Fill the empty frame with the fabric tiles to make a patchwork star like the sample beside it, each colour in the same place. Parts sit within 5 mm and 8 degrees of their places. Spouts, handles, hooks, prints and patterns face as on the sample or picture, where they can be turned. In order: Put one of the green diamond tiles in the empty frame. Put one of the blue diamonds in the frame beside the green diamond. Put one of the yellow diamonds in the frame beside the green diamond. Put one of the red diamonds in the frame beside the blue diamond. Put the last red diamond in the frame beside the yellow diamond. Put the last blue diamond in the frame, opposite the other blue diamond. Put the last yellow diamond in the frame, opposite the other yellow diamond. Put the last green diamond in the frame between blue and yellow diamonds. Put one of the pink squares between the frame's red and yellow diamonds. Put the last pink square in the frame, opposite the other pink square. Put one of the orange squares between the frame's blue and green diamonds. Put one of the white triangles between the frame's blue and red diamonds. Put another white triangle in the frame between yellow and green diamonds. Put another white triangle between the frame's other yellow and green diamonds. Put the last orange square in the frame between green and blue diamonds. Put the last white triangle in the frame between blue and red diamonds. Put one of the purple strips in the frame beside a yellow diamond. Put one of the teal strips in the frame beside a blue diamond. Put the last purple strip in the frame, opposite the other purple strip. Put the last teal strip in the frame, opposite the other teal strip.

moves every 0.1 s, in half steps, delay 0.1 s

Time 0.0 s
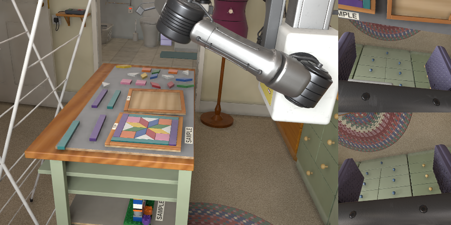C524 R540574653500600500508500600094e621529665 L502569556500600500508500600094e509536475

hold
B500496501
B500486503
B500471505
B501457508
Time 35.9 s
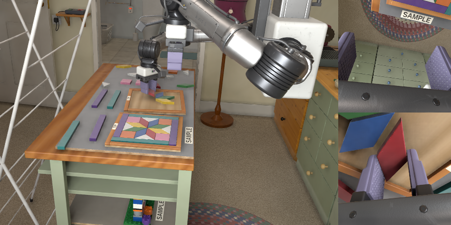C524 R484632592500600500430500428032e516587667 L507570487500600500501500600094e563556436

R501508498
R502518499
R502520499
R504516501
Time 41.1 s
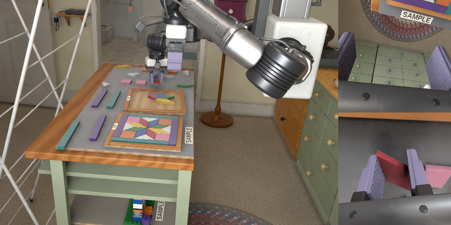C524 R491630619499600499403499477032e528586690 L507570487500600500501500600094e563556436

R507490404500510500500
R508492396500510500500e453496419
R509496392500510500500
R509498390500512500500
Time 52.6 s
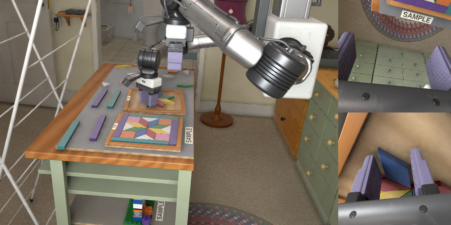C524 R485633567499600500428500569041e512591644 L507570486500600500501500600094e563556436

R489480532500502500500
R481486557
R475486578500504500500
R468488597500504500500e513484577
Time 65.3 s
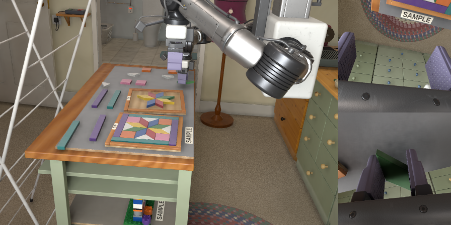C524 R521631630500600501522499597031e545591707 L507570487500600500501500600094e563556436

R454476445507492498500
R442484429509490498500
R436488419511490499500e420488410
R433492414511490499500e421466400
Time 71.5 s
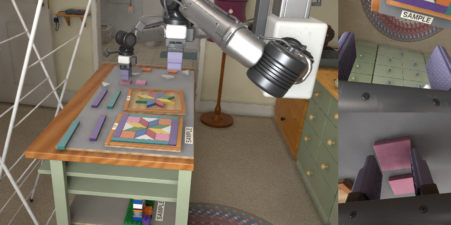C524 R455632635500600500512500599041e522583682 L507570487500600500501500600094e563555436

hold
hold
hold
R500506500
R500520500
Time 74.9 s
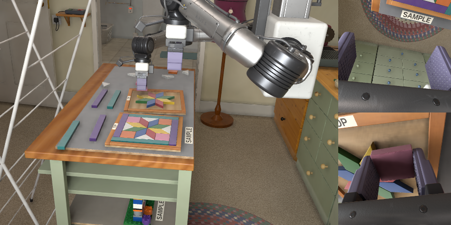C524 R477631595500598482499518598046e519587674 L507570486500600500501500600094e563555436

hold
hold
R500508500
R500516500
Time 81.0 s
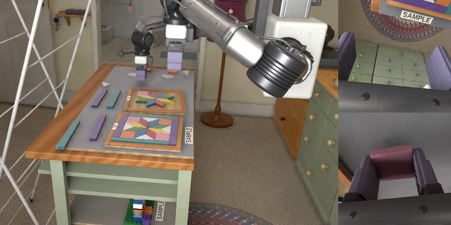C524 R475629630499600501506499600046e528582690 L507570487500600500501500600094e563555436

R539488418506498500500e469488456
R543490410506498500500e467490449
R546494407507496498500
R546496407507496498500
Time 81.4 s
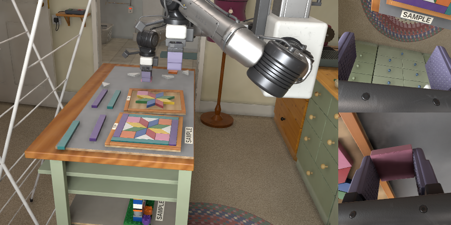C524 R483626613499600506504494600046e521580680 L507570487500600500501500600094e563555436

R545498409506498500500
R543498409506498500500
R544502407506498500500
R546504407506496500500e473498415
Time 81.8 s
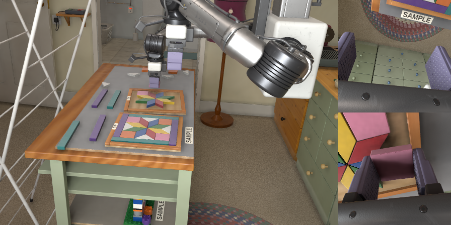C524 R492626594500599511502489599046e515581665 L507570487500600500501500600094e563555436

R546506407506496500500e477500414
R545508411506498500500e482502413
R541512418506498500500e487506417
R533514429506498500500e491506422
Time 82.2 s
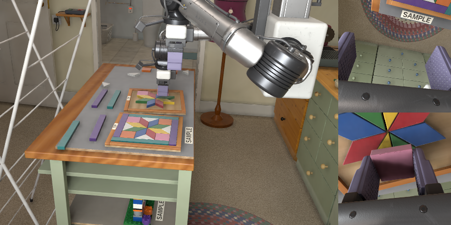C524 R502627575499599516500484599046e511581647 L507570487500600500501500600094e563555436

R525516449504498499500
R516516465
R509510484502498501500
hold
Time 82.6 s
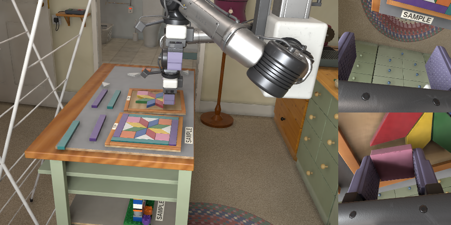C524 R506630565499598519499481598046e510583638 L507570486500600500501500600094e563555436

R500500500500500500500
hold
hold
R500508500
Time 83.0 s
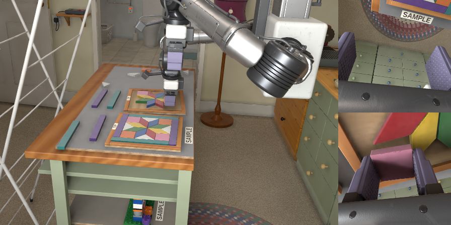C524 R507631565499598519499481598046e510583638 L507570487500600500501500600094e563555436

R500516500
R499518502
R499514502
R497510503
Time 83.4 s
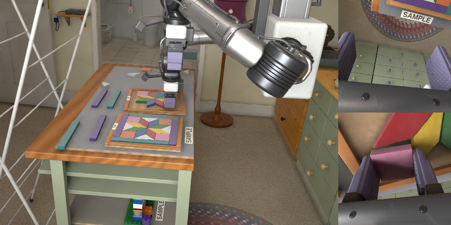C524 R507633565499598519499481598046e511585638 L507570487500600500501500600094e563555436

R497506503
R498502501
hold
hold
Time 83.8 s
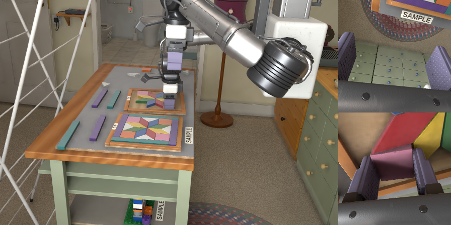C524 R506634566499598519499481598046e511585638 L507570487500600500501500600094e563555436

R500500500500500500510
R500500500500500500509
hold
hold
hold
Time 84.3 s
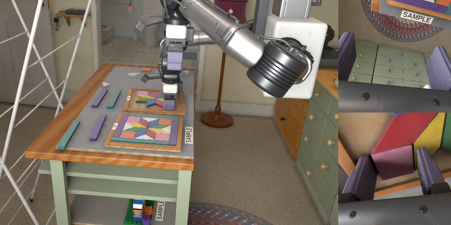C524 R506634566499598519499481598055e511585638 L507570487500600500501500600094e563555436

R500500506
R501498511
R500482506
R500468500
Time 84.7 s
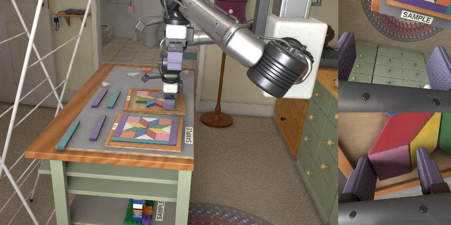C524 R506633567499598519499481598055e511584640 L507570487500600500501500600094e563555436

R499474510498500499500
R501488532
R503492559496502499500
R504488580496504501500
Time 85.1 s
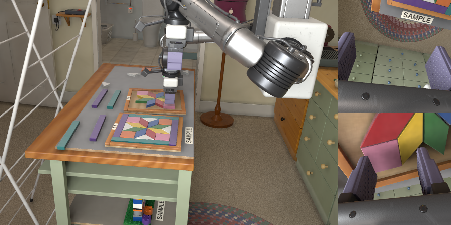C524 R506629573500598518499482598055e511583646 L507569486500600500501500600094e563555436

R503488597496504501500e518488603
R505490606496504501500
R505492610496504499500
R505494612496504499500
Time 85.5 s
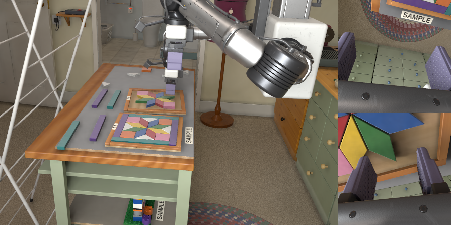C524 R507627594499599514502486599055e516581669 L507569487500600500501500600094e563555436

R505496610496504499500
R505496610496504501500
R505496610496504501500
R505498610496504499500e572490596
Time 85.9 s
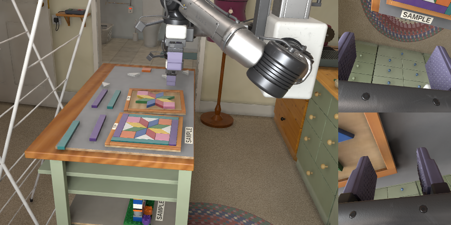C524 R508626617499599510505490599055e528581691 L507569487500600500501500600094e563555436

R505500610496504499500e579492592
R503502609496504499500e584494585
R505504610496504501500e591496581
R505504610496504501500e593496573
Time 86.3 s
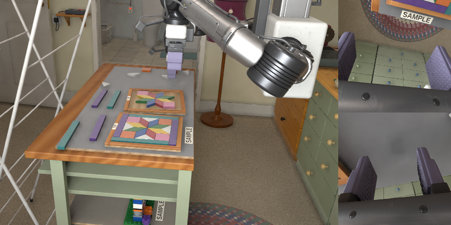C524 R509626639500600507507493599055e546579709 L507570487500600500501500600094e563555436

R505504610496504501500e592492562
R503508611496504499500
R503508609496504501500
R506510608496504501500
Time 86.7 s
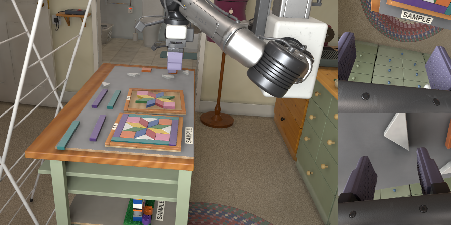C524 R510628662500600504510496599055e565578721 L507569487500600500501500600094e563555436

R506512600496504501500
R504516585
R500518563498502501500
R501516540498502501500
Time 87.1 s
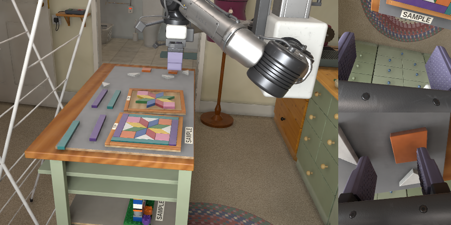C524 R511631680500600501512499599055e578578726 L507570487500600500501500600094e563555436

R501508519
hold
hold
R500500500
R500502500
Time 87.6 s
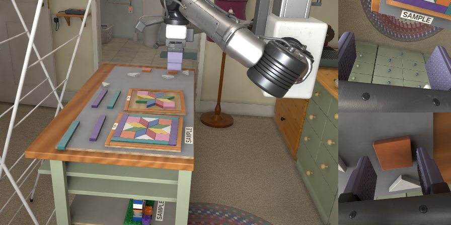C524 R511632683499600500513500599055e580578727 L507570486500600500501500600094e563555436

R500514500
R500526500
R500526500
R500520500
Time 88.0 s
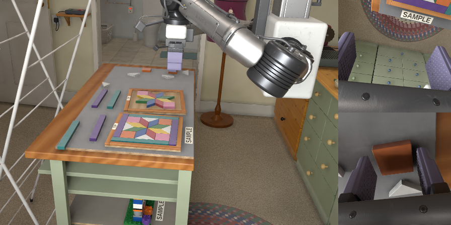C524 R511636683499600500513500599055e579579726 L507570487500600500501500600094e563555436

R500510500
hold
hold
R500500500500500500490
hold
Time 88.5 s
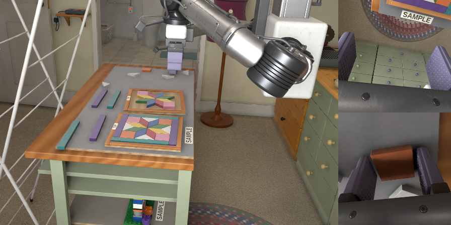C524 R511637683499600500513500599055e579579726 L507570487500600500501500600094e563555436

hold
hold
R500496500500500500497
R500482500
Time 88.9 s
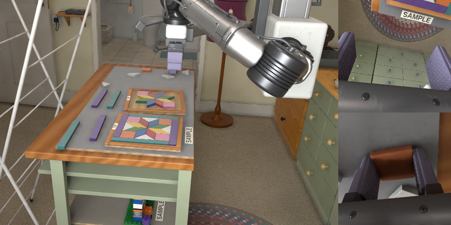C524 R511637683499600500513500599046e579579726 L507570487500600500501500600094e563555436

R501464498
R499460483498500499508
R498464464496498499500
R495472438496496501500
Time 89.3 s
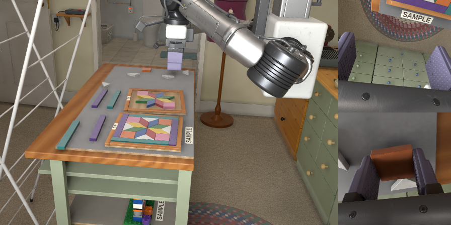C524 R511630679499600499512501599046e578578726 L507570487500600500501500600094e563555436

R493480417494496500500e452494486
R493486396494496500500
R491488387494494500500
R492492383494494500500
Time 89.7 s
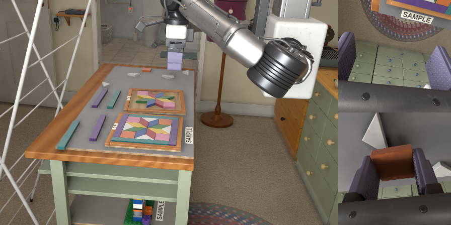C524 R509626660499600495509505600046e565578722 L507570487500600500501500600094e563555436

R493496381492494500500
R494498384491496502500
R494500384491496502500
R494502384494496500500e418508439
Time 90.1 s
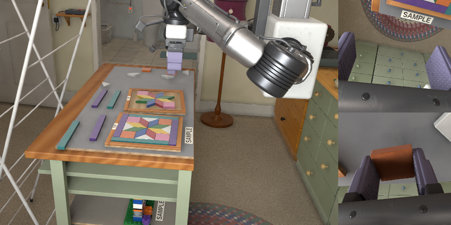C524 R508626635499599490505510599046e548581711 L507570487500600500501500600094e563555436

R492504383494494500500e418508430
R491506383492494500500e422506425
R494510386492494500500e430514425
R495512396494496500500
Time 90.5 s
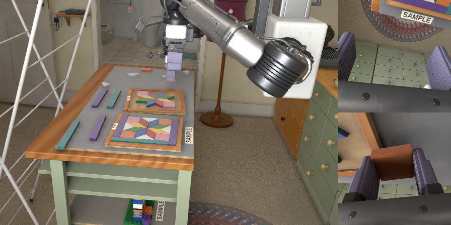C524 R507627611500599485501515599046e532582696 L507570486500600500501500600094e563555436

R495516409493496502500
R497518432494496500500
R498516458496496501500
R499508481
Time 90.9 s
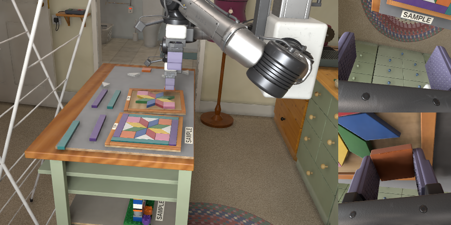C524 R506630596500598482499518598046e525586685 L507569486500600500501500600094e563555436

R500502494
hold
hold
R500510500
R500518500
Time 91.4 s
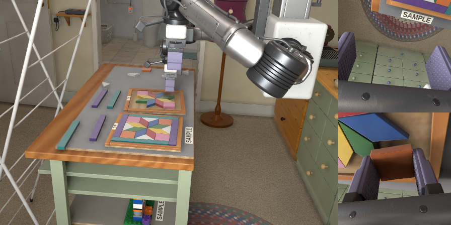C524 R506631595500598481498519598046e524587684 L507570487500600500501500600094e563555436

R500520500
R498514499
R498508499
R497504497
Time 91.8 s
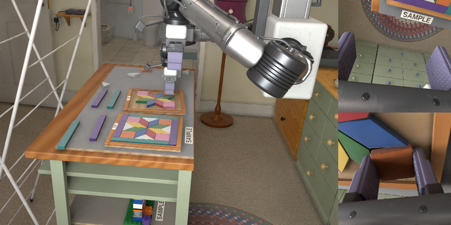C524 R506634595500598481498519598046e524589684 L507570487500600500501500600094e563555436

R499502498
hold
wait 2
R500500500500500500510
R500500500500500500508
